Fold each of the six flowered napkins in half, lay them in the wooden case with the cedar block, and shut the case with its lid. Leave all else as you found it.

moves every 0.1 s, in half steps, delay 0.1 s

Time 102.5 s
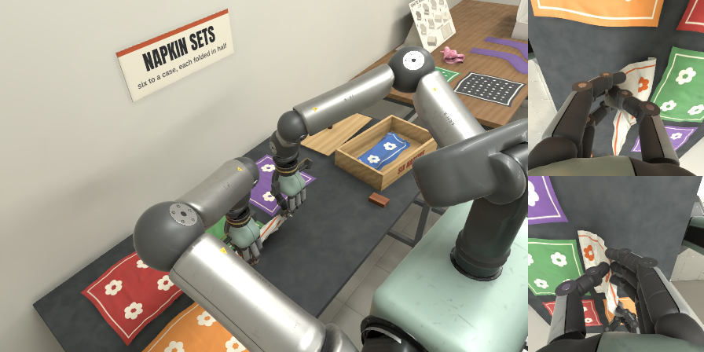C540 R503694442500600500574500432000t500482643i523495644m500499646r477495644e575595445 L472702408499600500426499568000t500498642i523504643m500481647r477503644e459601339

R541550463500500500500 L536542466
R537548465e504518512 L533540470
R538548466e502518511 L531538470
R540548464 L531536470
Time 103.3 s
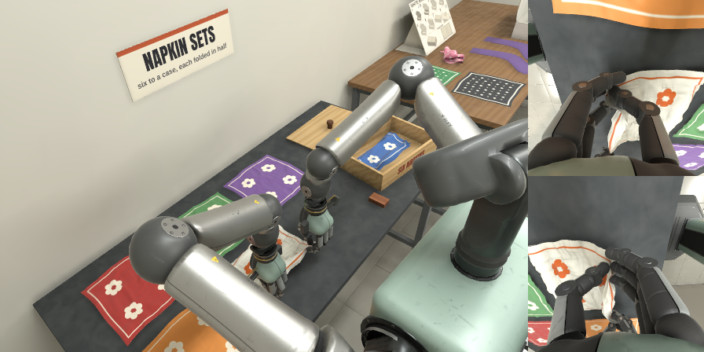C540 R521717426500600500574500432000t500482643i523495644m500499646r477495644e578604452 L487721394499600501426499568000t500498642i523504643m500481647r477503644e455608340

R532532471 L522520479
R527526475 L517516483
R521522480 L515514486
R516518484e491508499 L512510489
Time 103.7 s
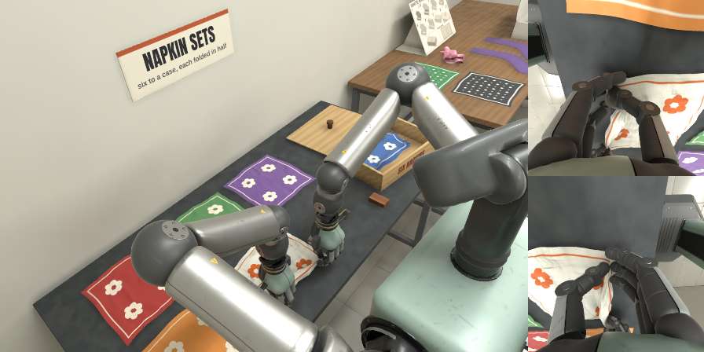C540 R528725420500600500574500432000t500482643i523495644m500499646r477495644e577608453 L492726390499600501426499568000t500498642i523504643m500481647r477503644e454611341

R512512489 L509506491e504500505
R507504493
hold
hold
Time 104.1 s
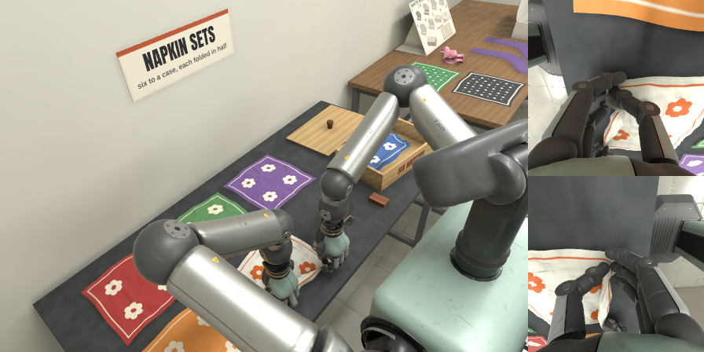C540 R530728417500600500574500432000t500482643i523495644m500499646r477495644e576609453 L493728388500600500426499568000t500498642i523504643m500481647r477503644e455612342

L501500498
R501498498
hold
L502498497t500495497i500498501m500510498r500498501
Lt500509501i500486503m500503499r500487503
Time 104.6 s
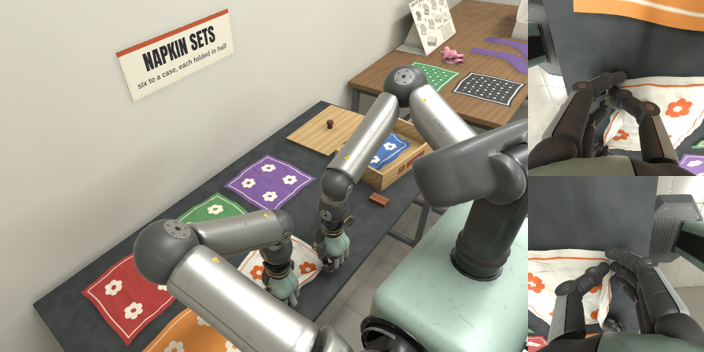C540 R530728417500600500574500432000t500482643i523495644m500499646r477495644e576609453 L493728388500600500426499568000t500498642i523504643m500481647r477503644e455612342

L503498495t500524503i500477504m500496500r500481503
L505498496t500524503i500474503m500492500r500478502
L505498496t500523502i500482501m500492500r500483501
L505498496i500489500r500487500
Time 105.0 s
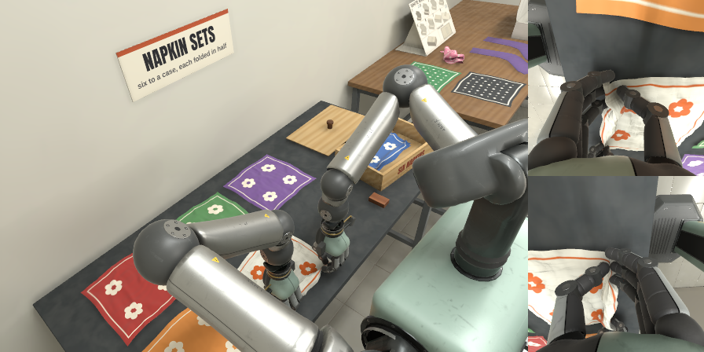C540 R530728417500600500574500432000t500482643i523495644m500499646r477495644e576609453 L494728387500600501426499568018t500514645i523485647m500478647r477487646e455612342

L505498493t500508500
L505500493
L503500495
L505498496
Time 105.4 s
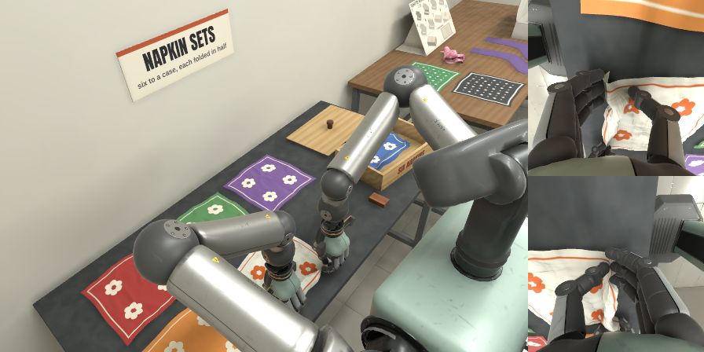C540 R530728417500600500574500432000t500482643i523495644m500499646r477495644e576609453 L495728387499600501426499568035t500527645i523474647m500474647r477474647e455612341

L505494496
L505488496
L503480495
L502474497
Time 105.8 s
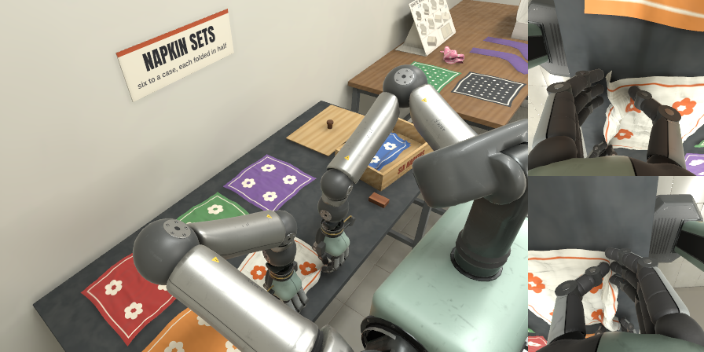C540 R530728417500600500574500432000t500482643i523495644m500499646r477495644e576609453 L495727386500600501426499568036t500528645i523474647m500474647r477474647e455611341

L501472498
L501470498
L501474498
L501480498
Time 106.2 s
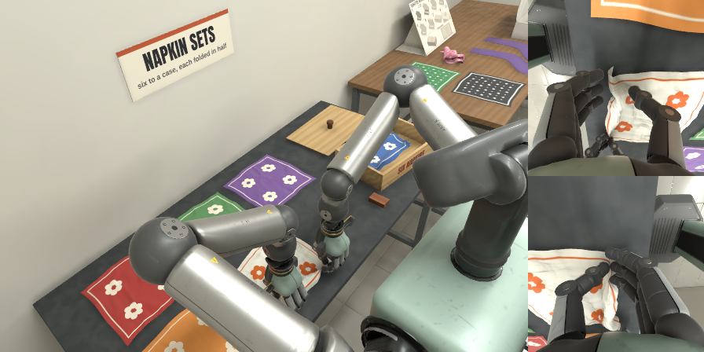C540 R530728417500600500574500432000t500482643i523495644m500499646r477495644e576609453 L496721386500600501426499568036t500528645i523474647m500474647r477474647e455608339

L501488498
L501494498
hold
hold
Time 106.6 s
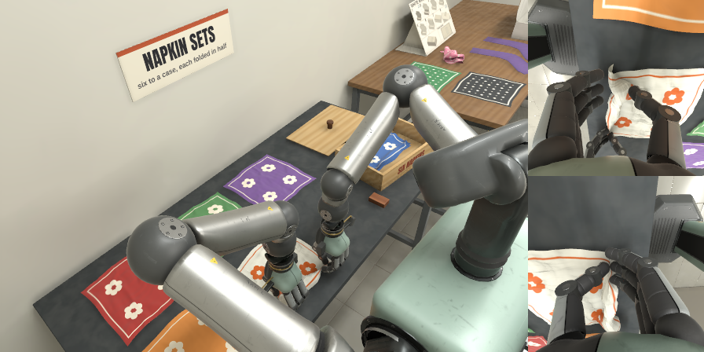C540 R530728417500600500574500432000t500482643i523495644m500499646r477495644e576609453 L496718386500600501426499568036t500528645i523474647m500474647r477474647e455606338

R501500498m500496498
R501502498t500502500i500506502m500502500r500507502
Rt500498501i500517502m500515501r500519502
Rt500494502i500520502m500521501r500523502
Ri500523502r500517501
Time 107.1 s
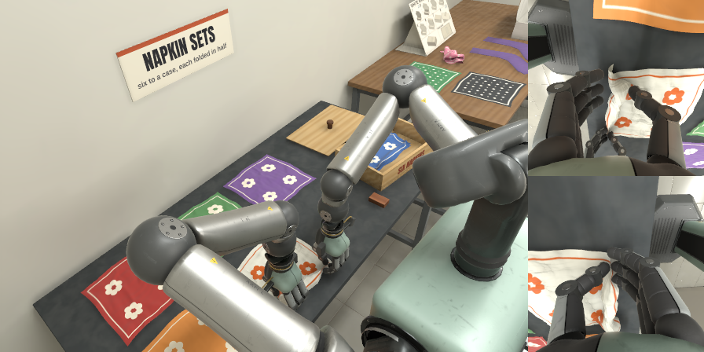C540 R530728417500600500574500432003t500482643i523500645m500502646r477501645e576610453 L496718386500600501426499568036t500528645i523474647m500474647r477474647e455606338

Rm500513500r500514500
R501490498m500507500
R501478498r500505500
R501470498
